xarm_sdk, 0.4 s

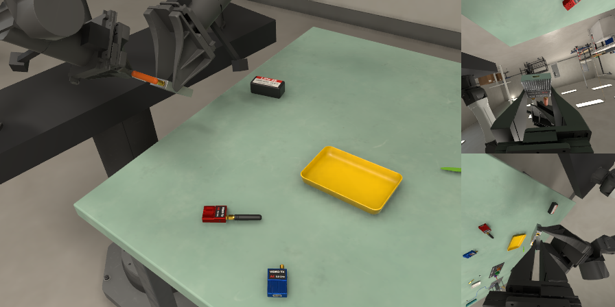R 371 -100 226, 7 75 -66, -49 60 63, 8. L 392 -36 185, 14 -92 -35, 98 8 20, 45. Camera 957 -336 566, -61 44 -66, 64 76 -9
right.set_servo_cartesian([371.2, -100.1, 226.1, 136.4, 24.5, -162.1])
right.set_gripper_position(93)
left.set_servo_cartesian([392.3, -36.2, 185.1, 150.9, 66.1, 67.5])
left.set_gripper_position(510)

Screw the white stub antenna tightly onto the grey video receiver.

right.set_servo_cartesian([372.7, -97.6, 229.3, 132.5, -10.4, -194.6])
right.set_gripper_position(0)
left.set_servo_cartesian([393.9, -35.8, 185.9, 150.3, 66.2, 67.1])
left.set_gripper_position(396)
